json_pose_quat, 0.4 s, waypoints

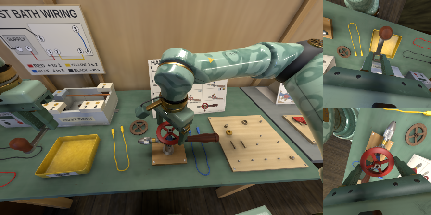R 373 -87 158, 0 1 -100, 87 49 0, 91. L 409 251 234, -1 0 -100, 11 99 0, 23. Base. Head -12 44. Camera 168 -16 475, 70 -14 -70, -20 -98 0
{"right": {"position": [0.373, -0.087, 0.158], "rotation": [0.001, -0.505, -0.863, -0.003], "gripper": 0.091}, "left": {"position": [0.409, 0.251, 0.234], "rotation": [0.003, -0.053, -0.999, -0.002], "gripper": 0.023}, "base": [0.000, 0.000, 0.000], "head": [-0.201, 0.768]}

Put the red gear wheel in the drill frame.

{"right": {"position": [0.373, -0.088, 0.152], "gripper": 0.081}, "left": {"gripper": 0.014}, "head": [-0.199, 0.768]}
